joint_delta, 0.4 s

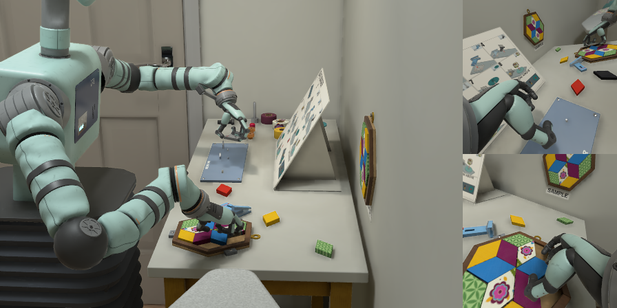R joints 36 53 -53 127 49 -71 107, 408 -86 24, -10 50 -86, 99 0 -11, 28, tips 12 11 91, 13 67 92, 6 37 61. L joints 1 71 5 107 125 -75 8, 395 360 94, -20 -37 -91, -87 49 0, 31, tips 13 -9 91, 13 -69 91, 5 -37 62. Torso joints 245. Base. Camera 562 -1456 705, -9 94 -34, 100 8 -2

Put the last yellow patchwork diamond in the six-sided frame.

R580454491450552481462501t501500499i500501499m500500500 L501500500499500500500499t500500500i500500500m500500500 B500500500
